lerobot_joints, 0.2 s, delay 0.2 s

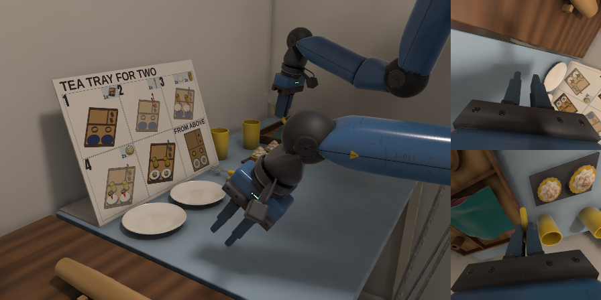R joints 29 8 100 1 -95 -2, 476 -431 119, 21 -9 -97, 45 89 1, 10. L joints 2 -19 112 7 -59 -102, 440 204 68, 56 -9 -82, 81 -12 57, 22. Torso joints 742. Base. Camera 256 747 411, 30 -89 -33, -95 -32 0
{"right_j1.pos": 29.1, "right_j2.pos": 8.0, "right_j3.pos": 100.3, "right_j4.pos": 1.0, "right_j5.pos": -95.3, "right_j6.pos": -2.2, "right_grip.pos": 11, "left_j1.pos": 1.8, "left_j2.pos": -19.3, "left_j3.pos": 112.3, "left_j4.pos": 7.0, "left_j5.pos": -58.9, "left_j6.pos": -102.2, "left_grip.pos": 23, "t1.pos": 741.9, "forward.pos": 0.0, "left.pos": 0.0, "turn_left.pos": 0.0}

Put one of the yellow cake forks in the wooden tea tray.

{"right_j1.pos": 45.1, "right_j2.pos": 2.8, "right_j3.pos": 101.7, "right_j4.pos": 8.3, "right_j5.pos": -68.6, "right_j6.pos": -13.5, "right_grip.pos": 0, "left_j1.pos": 1.7, "left_j2.pos": -19.3, "left_j3.pos": 112.3, "left_j4.pos": 6.9, "left_j5.pos": -58.9, "left_j6.pos": -102.1, "left_grip.pos": 23, "t1.pos": 741.9, "forward.pos": 0.1, "left.pos": 0.0, "turn_left.pos": 0.0}
